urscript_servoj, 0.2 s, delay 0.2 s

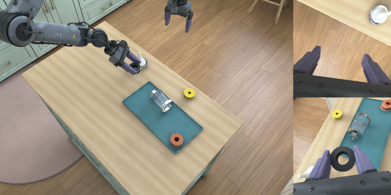R joints -9 74 -72 128 44 -32 -134, 284 -295 153, 71 12 -70, 16 -99 0, 52. L joints 11 -7 -43 103 13 -112 115, 388 -52 233, 3 -7 -100, -99 11 -3, 94. Torso joints 644. Base. Camera 658 -922 1036, -25 48 -84, 91 42 -3
servoj([-0.1620, 1.2965, -1.2593, 2.2295, 0.7709, -0.5519, -2.3470]) # right
rq_move(114) # right
servoj([0.1970, -0.1157, -0.7460, 1.7951, 0.2243, -1.9579, 2.0067]) # left
rq_move(0) # left
set_torso([0.644])
set_base([0.000, 0.000, 0.0000])

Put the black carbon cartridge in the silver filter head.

servoj([-0.2073, 1.0724, -1.3132, 2.2726, 0.8815, -0.5792, -2.7196]) # right
rq_move(152) # right
